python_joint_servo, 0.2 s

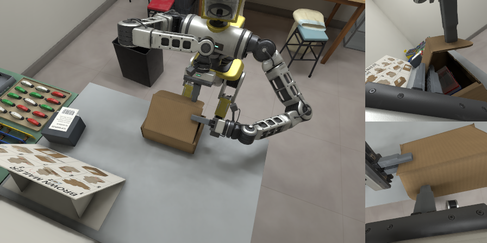R joints 110 9 -85 114 -94 94 -80, 358 41 958, 43 4 -90, 9 -100 0, 0. L joints 40 53 -44 106 -37 47 -128, 433 75 939, 9 -100 -1, -61 -4 -79, 6. Torso joints 288. Base. Camera 898 233 1630, -51 -23 -83, -44 90 2
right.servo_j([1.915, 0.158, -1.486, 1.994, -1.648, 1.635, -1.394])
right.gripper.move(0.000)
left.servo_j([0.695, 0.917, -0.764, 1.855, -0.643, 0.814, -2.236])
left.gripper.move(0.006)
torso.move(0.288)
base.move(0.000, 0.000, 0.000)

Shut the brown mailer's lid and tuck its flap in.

right.servo_j([1.876, 0.161, -1.532, 1.973, -1.697, 1.600, -1.418])
left.servo_j([0.693, 0.915, -0.758, 1.853, -0.630, 0.813, -2.232])
left.gripper.move(0.000)
